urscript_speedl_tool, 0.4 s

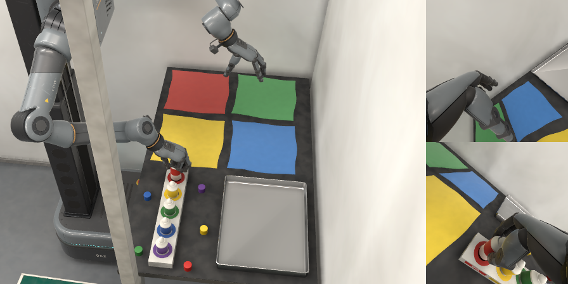R -97 1402 1169, 1 100 0, 100 -1 -9, 30, tips 17 22 124, 26 69 124, 6 68 124, -13 42 56. L 131 1148 1364, 0 100 0, -100 0 8, 96, tips 17 13 122, 29 -106 123, 6 -107 125, -18 -107 121. Base. Camera 1492, 2 74 68, 100 -2 0

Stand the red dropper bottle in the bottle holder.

speedl(in_tool([0.000, 0.001, 0.025, 0.00, 0.00, 0.00]), a=5) # right
rq_move(213) # right
set_thumb([0.000, 0.000, 0.000]) # right
set_index([0.000, 0.000, 0.000]) # right
set_middle([0.000, 0.000, 0.000]) # right
set_ring([0.000, 0.000, 0.000]) # right
speedl(in_tool([0.000, 0.000, 0.000, 0.00, 0.00, 0.00]), a=5) # left
rq_move(0) # left
set_thumb([0.000, 0.000, 0.000]) # left
set_index([0.000, 0.000, 0.000]) # left
set_middle([0.000, 0.000, 0.000]) # left
set_ring([0.000, 0.000, 0.000]) # left
set_base([0.000, 0.000, 0.000])
